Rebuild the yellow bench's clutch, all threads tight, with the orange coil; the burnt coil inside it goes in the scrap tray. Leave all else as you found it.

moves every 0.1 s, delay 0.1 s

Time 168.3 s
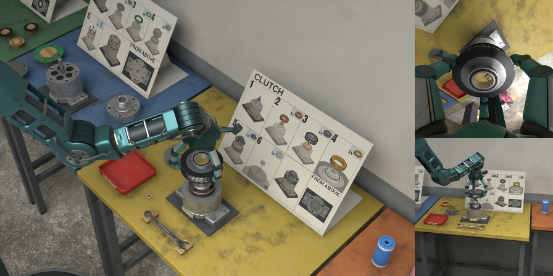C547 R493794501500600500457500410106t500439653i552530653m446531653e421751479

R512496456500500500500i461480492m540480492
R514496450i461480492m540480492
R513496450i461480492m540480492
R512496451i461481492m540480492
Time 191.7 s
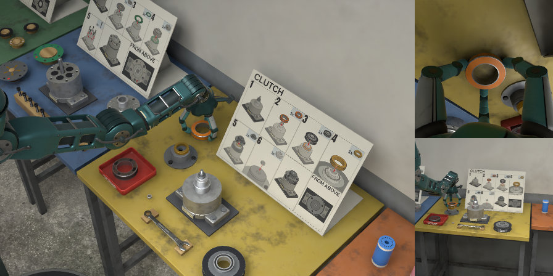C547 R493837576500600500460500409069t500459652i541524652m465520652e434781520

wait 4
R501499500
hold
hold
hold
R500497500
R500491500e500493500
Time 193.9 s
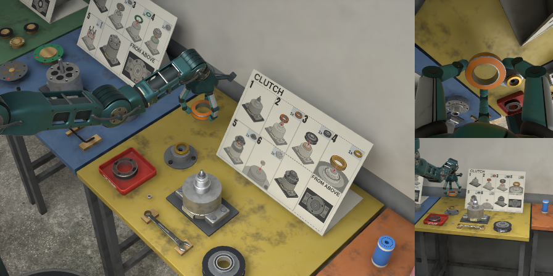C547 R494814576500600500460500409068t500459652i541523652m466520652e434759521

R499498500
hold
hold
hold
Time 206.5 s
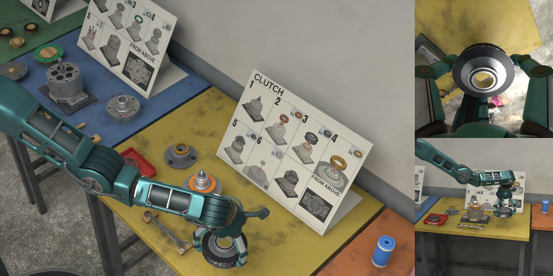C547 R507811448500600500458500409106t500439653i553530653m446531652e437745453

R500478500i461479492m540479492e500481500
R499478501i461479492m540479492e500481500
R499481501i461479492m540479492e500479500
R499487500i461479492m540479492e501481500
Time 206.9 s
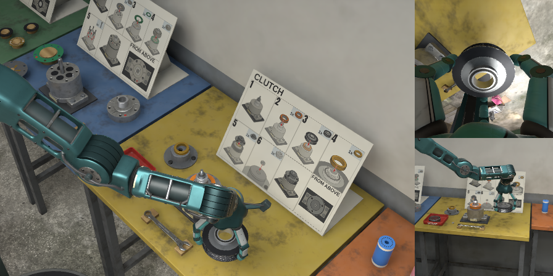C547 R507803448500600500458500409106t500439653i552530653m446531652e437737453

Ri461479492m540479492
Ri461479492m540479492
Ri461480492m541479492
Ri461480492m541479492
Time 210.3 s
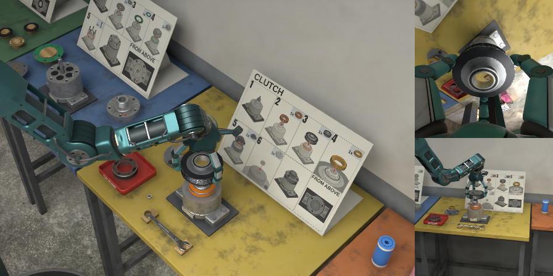C547 R493797501500600500458500409106t500439653i552530653m446531652e421751479

R500517500i460481491m542482491
R500518500i460481491m542482491
R499517500i460481491m542482491
R499515500i460481492m542482492
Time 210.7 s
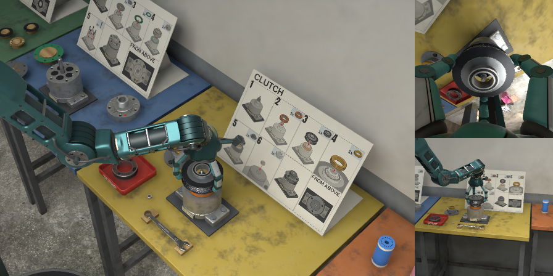C547 R494805501499600500458500409106t500439653i552530653m446531652e420752479

R499513500i460481492m542482492
R499510500i460481491m542482491
R500509499i460481491m542482491
R500507499i460481491m542482491
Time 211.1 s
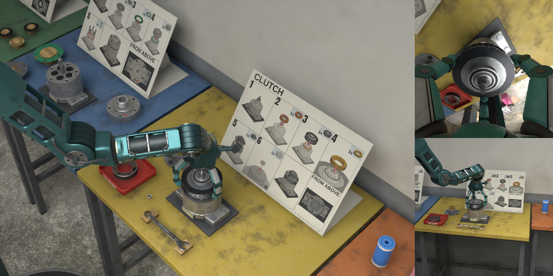C547 R493812501500600500458500409106t500439653i552530653m446531652e420752479

R500503500i459481491m542482491
Ri460482492m542482492
Ri460482492m542482492
R500500500500501500500i459482492m542482492
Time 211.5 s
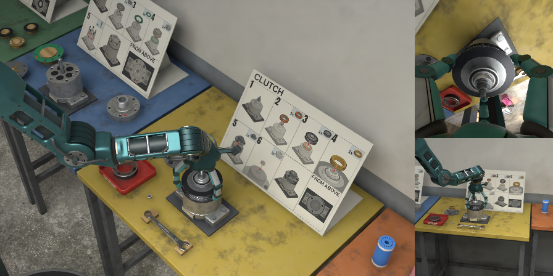C547 R493814501500600500458500409106t500439653i552530653m446531652e420752479

Ri459482491m542482491
R500502500t500524498i463483493m538482493
R500501500500499500500t500511500i483492499m518492499
R500500500t500499500i500500501m500500501
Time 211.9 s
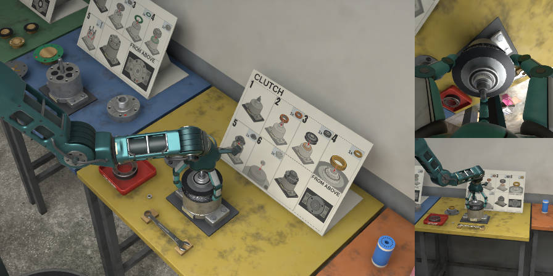C547 R493814501500600500457500410106t500439653i552530653m446531652e420752479

R500500500500499500500t500499500i501500500m499501500
Rt500498500i501501500m499501500
Rt500498500i501501500m499501500
Rt500496500i503502500m498501500
Rt500491500i508505500m492505500
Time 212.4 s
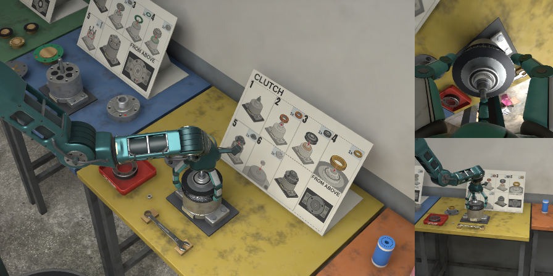C547 R493814501500600500458500409112t500436653i555532653m443533652e420752479

Rm493504500
Rt500495500m496502500
hold
hold
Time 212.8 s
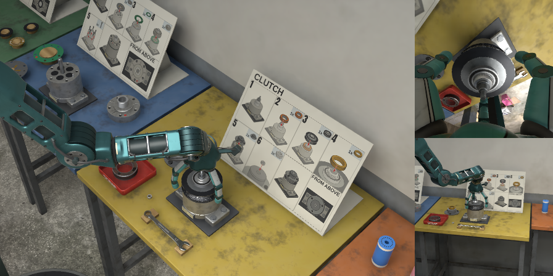C547 R493814501500600500458500409128t500427653i562536653m437536653e420752479

R500500499
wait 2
R500483500500501500500t500502500i499500500
R500465501t500508500i495497500m506497500
R500456501500502500500t500513500i490494500m510494500
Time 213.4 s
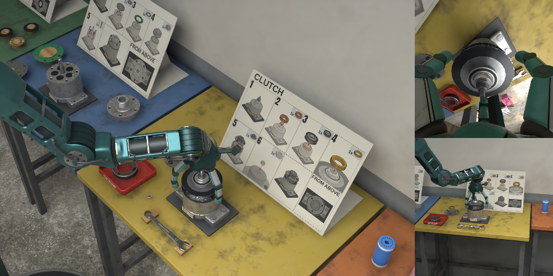C547 R493811501500600500458500409128t500428653i563536653m437536653e420752479

R499460503500503501500i490494500m510494500
R494472516i490494500m510494500
R489485531499502500500t500503500i490494500m510494500
R486494543499502500500t500503500i490494500m510494500
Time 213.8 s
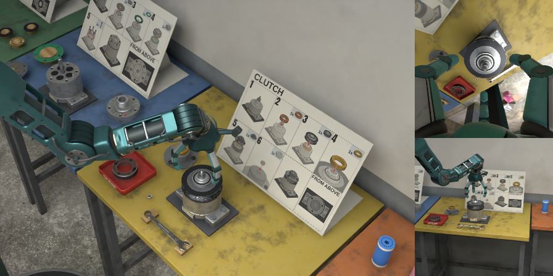C547 R493795503500600501455501411104t500440653i552530653m448530653e420752480

R484498548500502500500t500506500i490494500m510494500
R483500549500503500500t500508500i490494500m510494500
R483500548t500509500i491495500m509495500
R485502546501502500500t500509500i496497500m504497500
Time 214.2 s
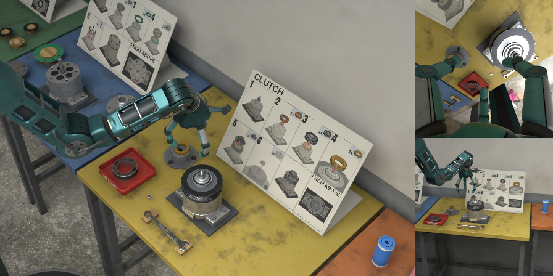C547 R486794522500600500452500412082t500446653i540523653m460523653e417753488

R486508543501502500500t500512500i496498500m504498500
R488519536500502500500t500504500i494496499m506496499
R490529529500502500500t500513497i480488494m520488494
R492538523501503500500t500503500i500500499m501500500
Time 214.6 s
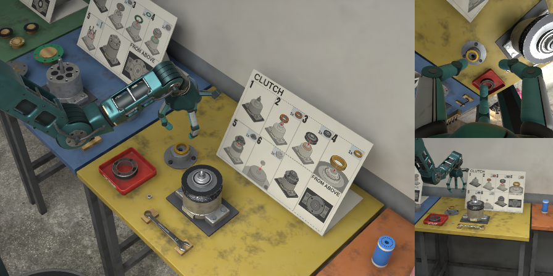C547 R481798540500600500449500414064t500458653i534520653m466520652e414753496

R494544518i505503501m495503501
R496546512500502499500
R498543507500501499500m495503501
R499531503
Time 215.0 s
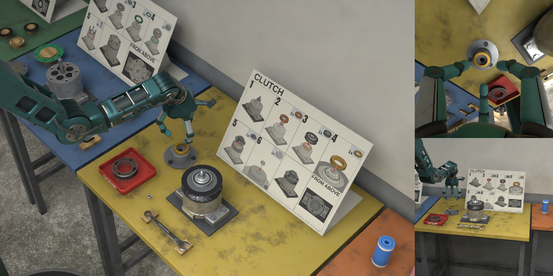C547 R478815549500600499446499416059t500461653i533519652m468519652e412752499

R500518501
R500507500
hold
hold
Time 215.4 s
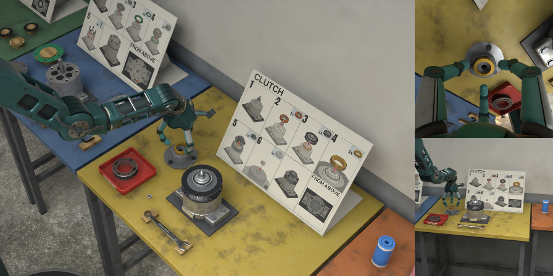C547 R478824550500600500446500416062t500461653i534520652m466519652e414751501

hold
hold
hold
R501500500
hold
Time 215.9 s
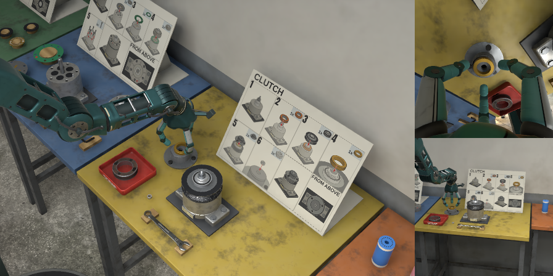C547 R478824549500600500446500416062t500461653i534520652m466519652e413752500

hold
hold
R500505501t500501500i499500500m501499500
R500510501t500509498i489494497m511494497
R500513500t500503500i498499500m502499500
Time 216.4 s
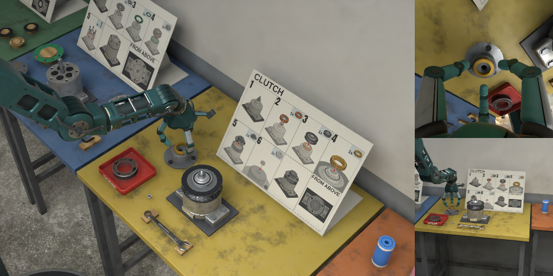C547 R478825550501600500446500416062t500461653i534520652m466519652e414751501

R500513500t500507498i492495498m508495498
R501508500t500498501i503502502m497502502
R500502500501500500500i502501501
R500500500
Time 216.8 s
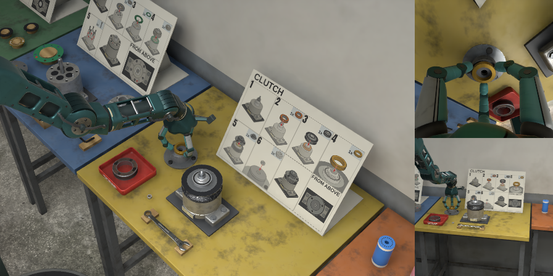C547 R478830550500600500446500416047t500467651i528516651m473516651e416750502

Rm497502500
hold
Rt500503500i498499500m503498500
Rt500505500i496498500
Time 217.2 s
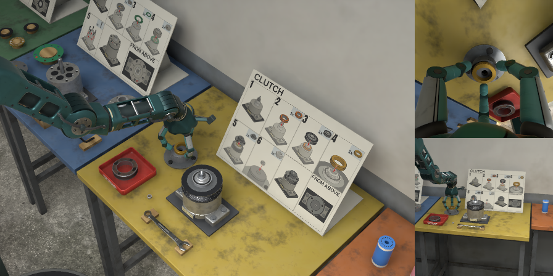C547 R478830550500600501446501416055t500465653i531518652m469518652e416750502

Rt500505500m504498500
Rt500505500i496498500m501500500
Rt500505500i496498500
Rt500505500i496497500
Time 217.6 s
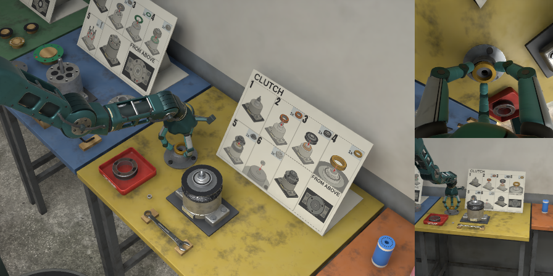C547 R478830550500600501446501416046t500470653i527516653m471517653e416750502

Rt500503499i496497499m506496498
Rt500509496i488493495m515492495
Rt500515493i481489490m522487490
Rt500515494i479488490m523487490
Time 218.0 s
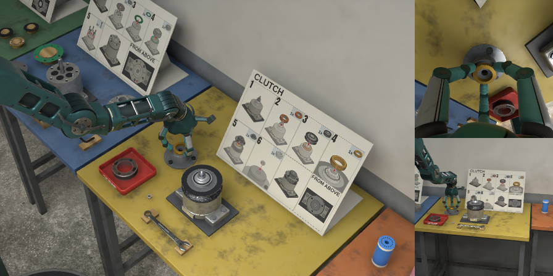C547 R478830550500600500446500416042t500474652i525515653m472516653e416750502

hold
Ri481489491m520488491
hold
hold
R501491499500499500500
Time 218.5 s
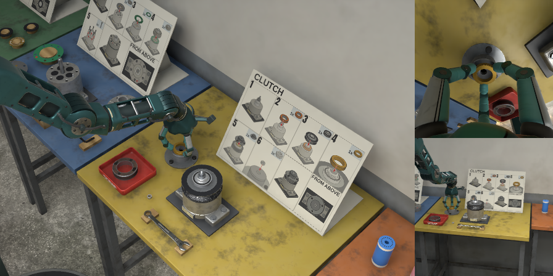C547 R478830550500600500446500416040t500475651i525514652m473515652e416750502

R501480497500497500500
R503465492500492500500
R504454487500487500500
R505447485500485500500
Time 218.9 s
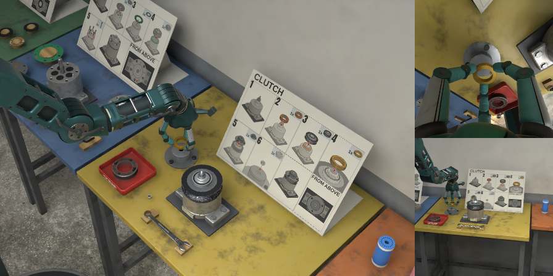C547 R479819548501600501453501412040t500475652i525514652m473515652e414752499

R504447483500485501500
R506453479499485501500
R509462474499484501500
R513476464500484501500
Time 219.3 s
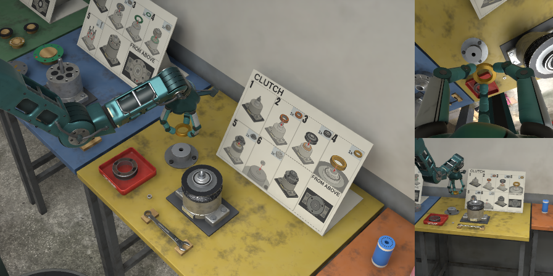C547 R481799540501600500473501404040t500475652i525514652m473515652e416752496

R516489455500484501500
R517498448500484501500
R518501446500485500500
R517503446499485500500
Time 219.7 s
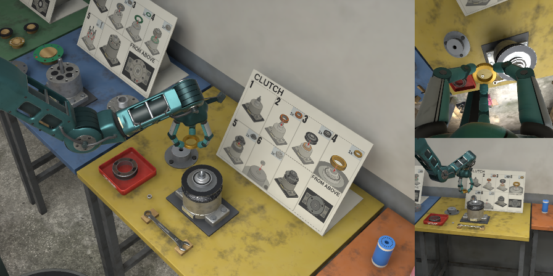C547 R487794520500600501497501400040t500475652i525514652m473515652e422749488

R516502450499486500500
R512501464500489501500
R507500479500494501500
R503500491
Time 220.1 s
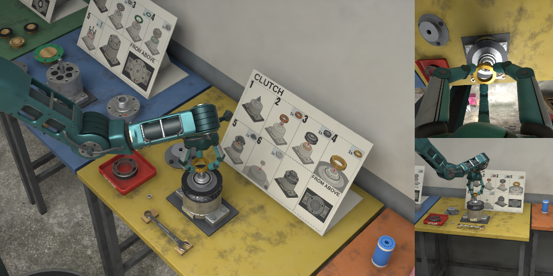C547 R493795502500600501515501401040t500475652i525514652m473515652e429745480

Rt500514494i482488491
R500500501499500500500i482488491
Ri482488491
R500500500500498500500i482488491
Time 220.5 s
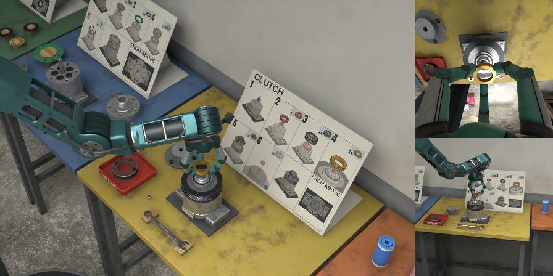C547 R493796501500600500515500401040t500475651i525514652m473515652e431744479

R499502500500492500500i482488491
R499503501500486500500i482488491
R499504502500483500500i482488491
R500505502500482500500i482488491
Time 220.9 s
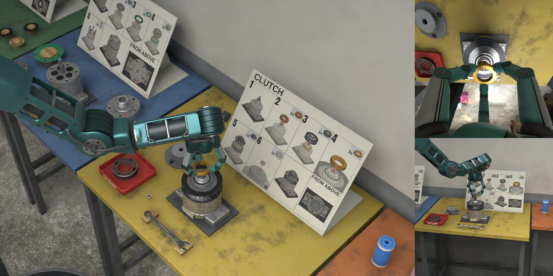C547 R493797501500600500529500404040t500475651i525514652m473515652e432742479

R500506502500482500500i482487491
R499506501500482500500i482487491
R500506500500482500500i482487491m519488491
R500507500500482500500i482487491
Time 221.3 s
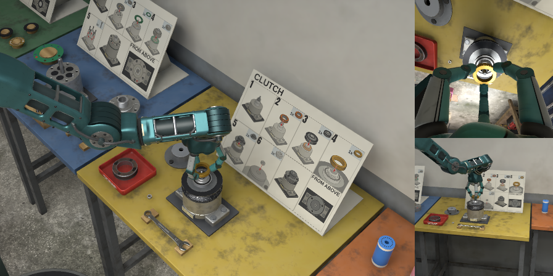C547 R493799502500600500553500415040t500475651i525514652m473515652e436738481

R500507500500482500500i482487491
R500507500500483500500i482487491
R500506500500488500500i482487491
R500506500500493500500i482487491
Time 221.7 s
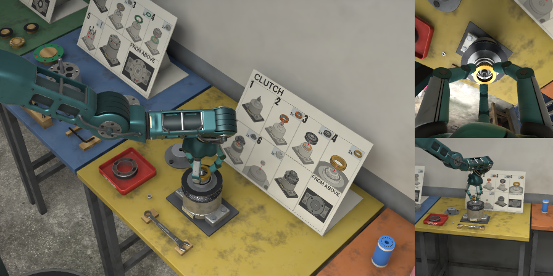C547 R493803502500600500573500431040t500475651i525514652m473515652e441732482

R500506499i482487491
R500505500i482487491
R500503500i483487491
Ri483487491
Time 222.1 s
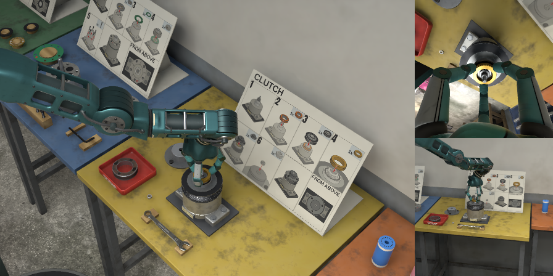C547 R493805502500600500575501434040t500474651i525514652m473515652e444728483

Ri483487492
Ri483487492m519488492
R500500500499503500500i483487492m519488492
R501500499499520500500i483487492m519488492
R501500499500538499500i483487492m519488492
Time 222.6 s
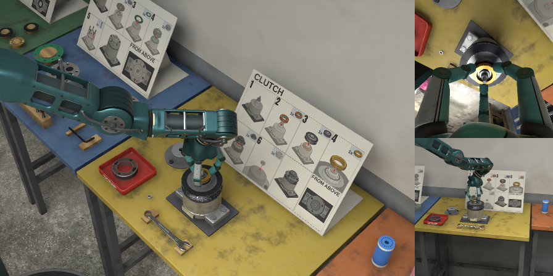C547 R493805502500600500574500433040t500474651i524514652m473515652e443729483

R501500498500550499500i483487492
R501500498500555499500i483487492
R501500498500557500500i483487491m519488491
R501500497501557499500i483486491m519488491
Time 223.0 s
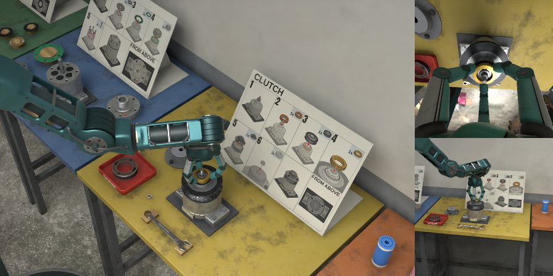C547 R493805502500600499518499402040t500474652i524514652m474515652e431743480

R501500497500558499500i483486491m519488491
R500500497500557499500i484487492m519488492
R500500498500557499500i484486492m519488492
R501500498500557499500i484486492m519488492
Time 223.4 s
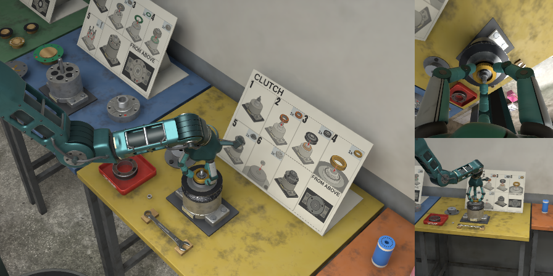C547 R494805501500600500440499420040t500474652i524514652m474515652e418753480

R501499498500541499500i484486492m519488492
R501499499499518499500i484486491m519488491
R501499500499504499500i484486492m519488491
Ri484486492m519487491
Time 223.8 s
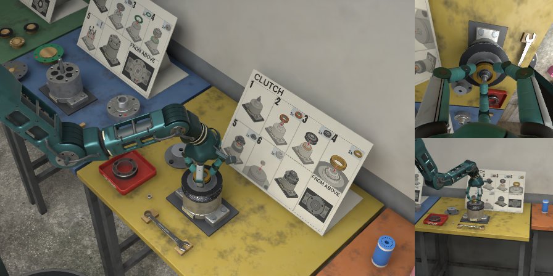C547 R494805501500600500406500465040t500474651i524514652m473515652e413756483

Rt500513494i485488492m517489492
R501499500500499500500t500506498i493494497m508495497
R501499500500497500500t500499500i501500500m500500501
R501500500500496500500m499500500
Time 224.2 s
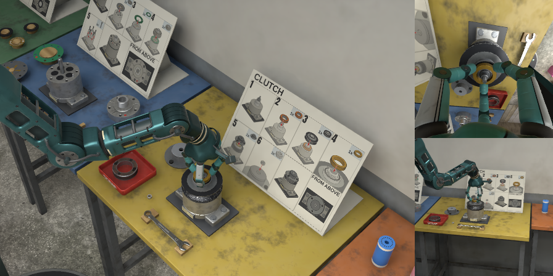C547 R494805501500600500406500465040t500474651i525514652m473516652e413756483

R500500500500496500500t500498500i501501500m499501500
R500500499500482500500t500498500i501501500m499501500
R499501499500461501500t500497500i502501500m498501500
R499501500500447501500t500498500
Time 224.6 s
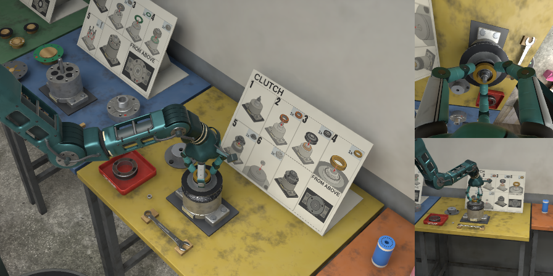C547 R494805501500600500412500453045t500472652i527515652m471517653e414755482

R499500500500444500500m499500499
R500499500500444500500m501500500
R500500500500444501500t500499500m502499500
R499500500500443501500t500499500
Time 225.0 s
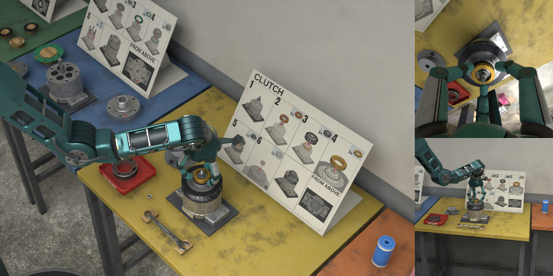C547 R494805501501600499471499404049t500469652i528516652m470518652e422750479

R499500500501443501500
R500499500501446501500
R500499500500449500500
R500499501500460500500
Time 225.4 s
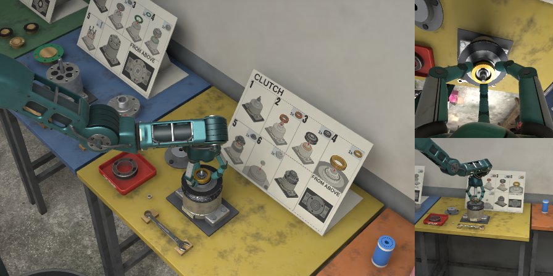C547 R494805501500600500549499413049t500468652i528516652m471517653e437737480

R499499501500479501500
hold
R499500500500499500500t500499500
Ri501500500
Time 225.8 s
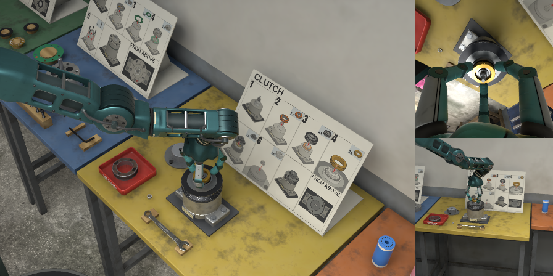C547 R493805501500600500577500437049t500468652i528516652m471517653e444727483

hold
R500501500500501500500t500504500i496498500m505497500
R500501500500503501500
R500500500500504501500m505497500
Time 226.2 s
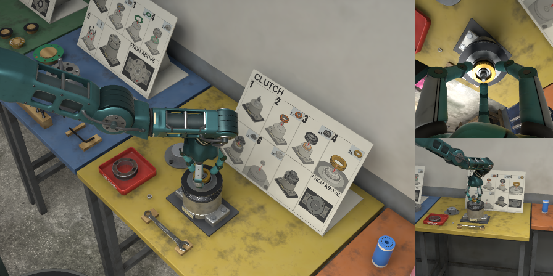C547 R493805501500600500577500437048t500468652i528516652m472516653e444728483

R500499500500504500500t500499500i496498500m500500499
R500500500500512500500t500505499i494496498m508496497
R500500499500530500500t500511496i487492494m515491493
R500500499500546500500t500517494i480488490m523487490
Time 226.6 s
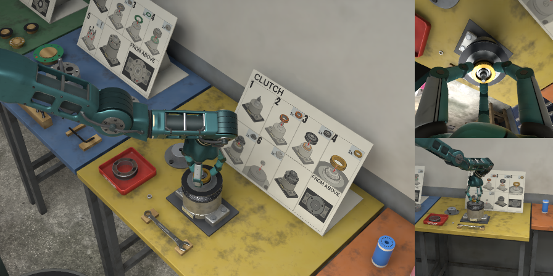C547 R493805501500600500571500429043t500470652i525514653m474515653e443730482

R500500499500553499500
R500500500500555499500m521488490
R500500500500556499500
R500500500500557500500
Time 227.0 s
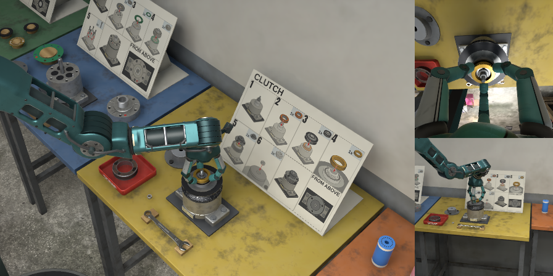C547 R493805501500600500506500400040t500471652i524514652m476514652e429745479

R500500500500557500500
R500500500499556499500
R500500500499556499500
R500500500500550499500
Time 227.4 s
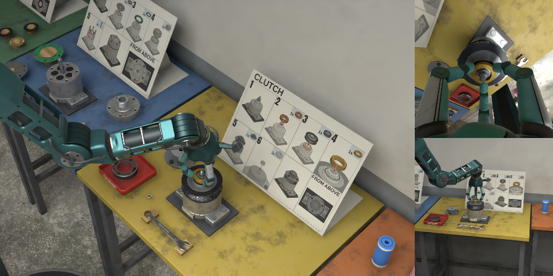C547 R493805501499600500431499428040t500471652i524514652m475514652e416754480

R501500499500529499500
hold
R501500500
R501500500500500500500
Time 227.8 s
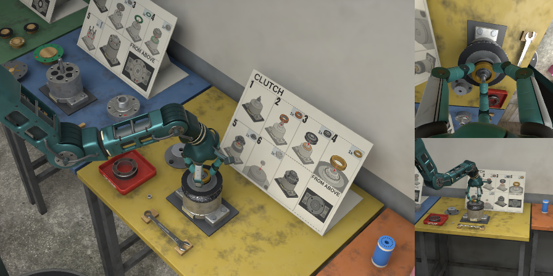C547 R493805501500600500406500466040t500471652i524514652m475514652e412756483

hold
hold
R501500500499498500500t500510496i488493495m514492494
R501500500499497500500t500502499i497498499m504498499
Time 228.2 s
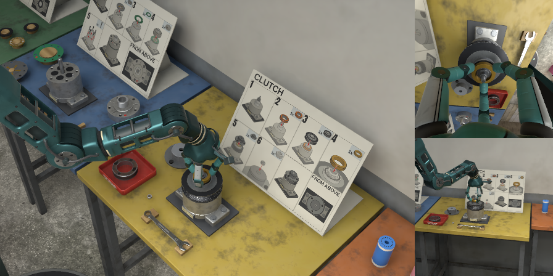C547 R493805501500600500406500466039t500471652i524514652m475514652e412756483

R501500500500496501500t500499500i501500500m499500500
R500500500500492501500t500498500i501501500m499501500
R500500500500474501500t500498500i501501500m499501500
R500501499500455501500t500498500i502501500m499501500
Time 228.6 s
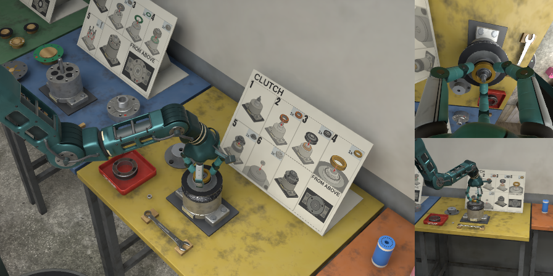C547 R493805501500600500408500461044t500470652i525515652m473515653e413756482

R500500499500446500500t500498500
R500500500501444500500m499501500
R500500501501443501500
R500500500501443501500i501501500
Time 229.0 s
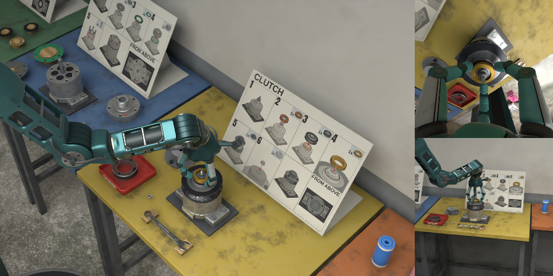C547 R493805501500600499456499410047t500467652i527516652m472516653e420752479

R500500500501444501500
R501500500500445501500
R501499501500448501500i501501500
R500499501500452501500
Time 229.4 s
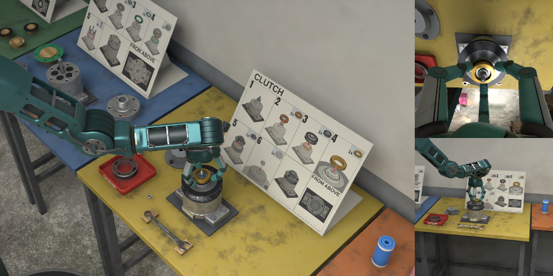C547 R493806501500600499536499407049t500467652i528516652m471516653e434740480

R499499500500465501500
R499499500500483500500
hold
hold
